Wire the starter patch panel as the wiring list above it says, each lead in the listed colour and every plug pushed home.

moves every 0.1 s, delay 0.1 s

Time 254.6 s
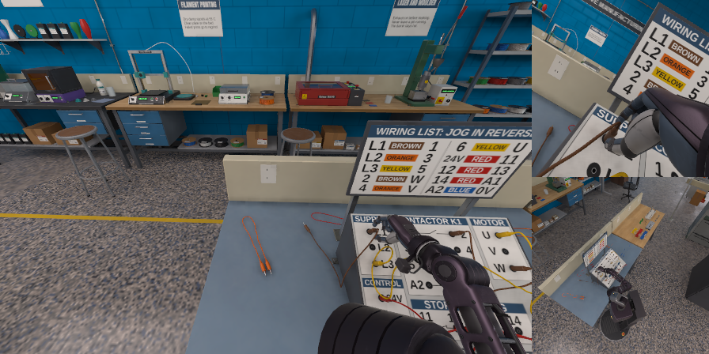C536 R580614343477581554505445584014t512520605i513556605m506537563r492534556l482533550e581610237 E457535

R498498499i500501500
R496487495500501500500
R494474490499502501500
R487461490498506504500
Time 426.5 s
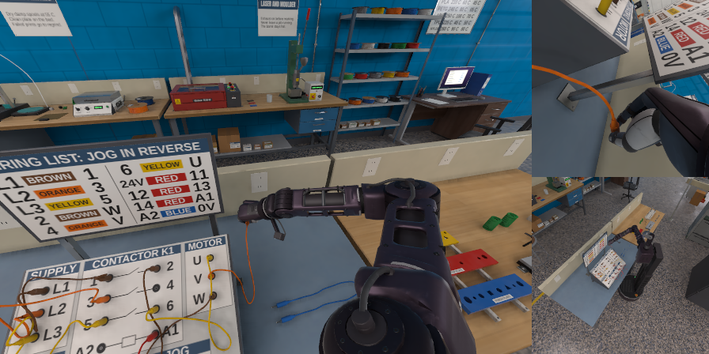C536 R484625360487589544401486501001t511530604i514549606m505538553r491536547l482535543e571568320 E457535

R482456465487495504500
R480458464487495503500
R478460463488495500500
R475463462489493495500
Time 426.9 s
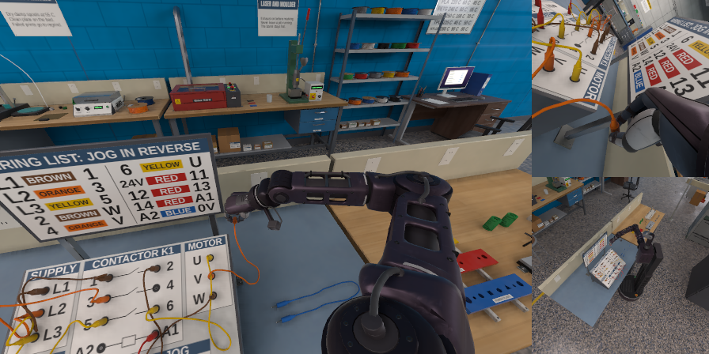C536 R477607345481595526402481498001t511530604i514549606m505538553r491536547l482535543e572564320 E457535

R473467461491492492500
R470472459492491490500t505518494i503480492
R467479458492491489500t505520492i503479490
R463488458492491489500t505518493i504481492e444503522
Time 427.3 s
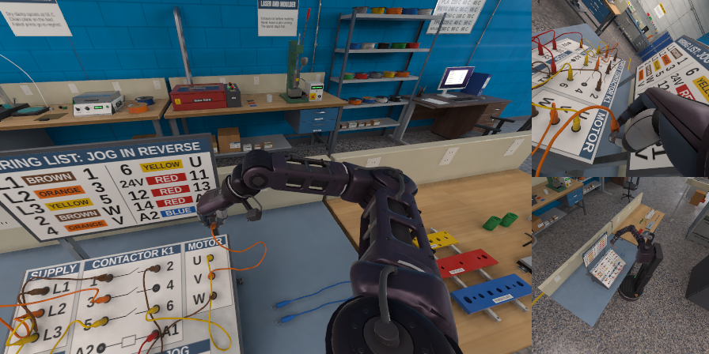C536 R466595329490599513401491488001t512529605i513549606m505538553r491536547l482535543e561566327 E457535

R461500459492491489500t503517494i503483493e440503517
R460511462492491489500t502511497i502490497e441500512
R460521465492491489500r500501500e443498507
R460528468492491490500t502512496i502488496e446499503
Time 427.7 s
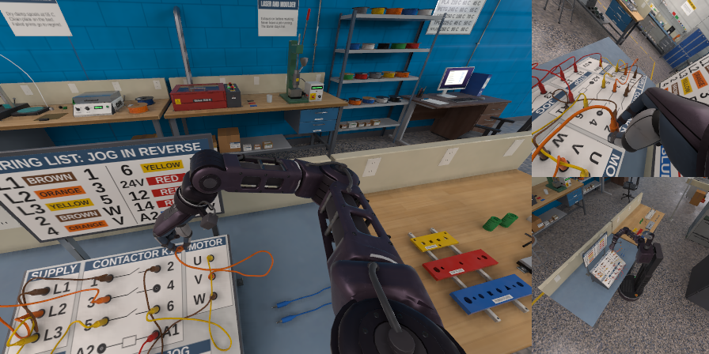C536 R452596312505600501403505476002t512529605i513549606m505538553r491536547l482535543e537567334 E457535

R462533473492491490500t502514495i502485494e447506498
R465537480493491490500t502516494i502483493
R471537488494493492500t502518493i503482492
R481533497496495495500t503520492i504480492
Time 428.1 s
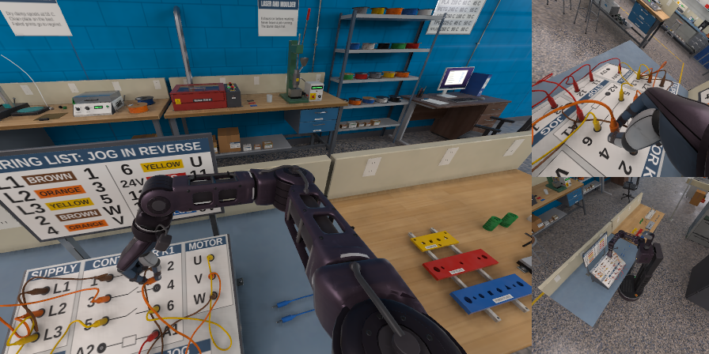C536 R437610303521597492409516462002t512529605i513549606m505538553r491536547l482535543e515569333 E457535

R490524502498497497500t503522491i504479490
R497511502i504478490
Rt503519493i504480492
Rt502513496i502487495
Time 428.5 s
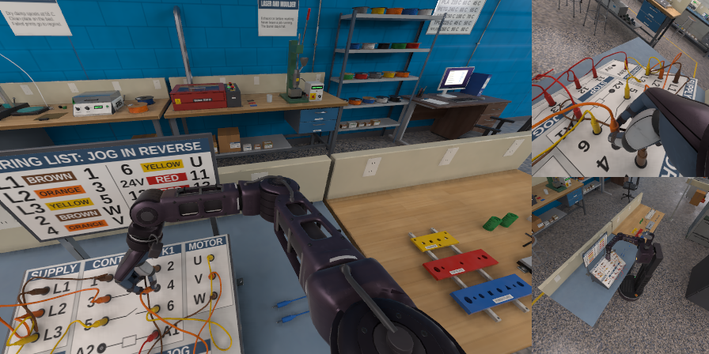C536 R434618303525596490411519459001t512529605i514549606m505538553r491536547l482535543e508575330 E457535

Rt502511497i502489496
Ri502488496
hold
hold
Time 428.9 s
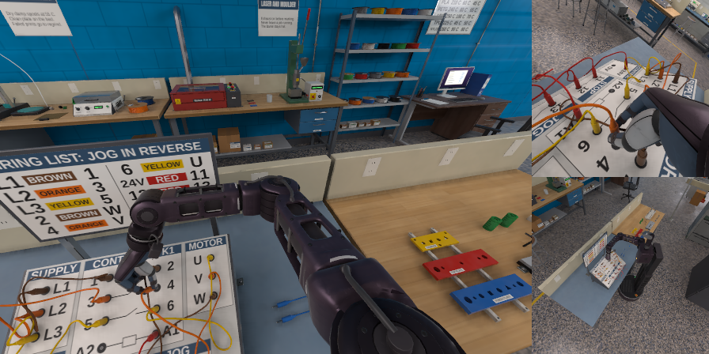C536 R434618303525596490411519459002t512528605i514549606m505538553r491536547l482535543e508575331 E457535

hold
R500500499495500499500
R499501500490500499500
R499502501492500499500
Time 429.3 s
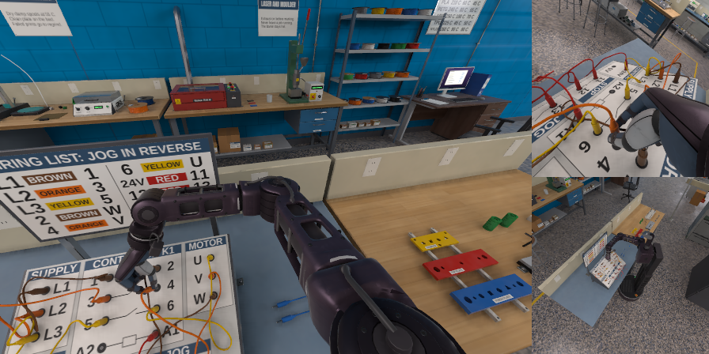C536 R434618303526596486411518458002t512528605i513549606m505538553r491536547l482535543e508575331 E457535

R499502501
R500504500
R500505501500500500500
R499506502
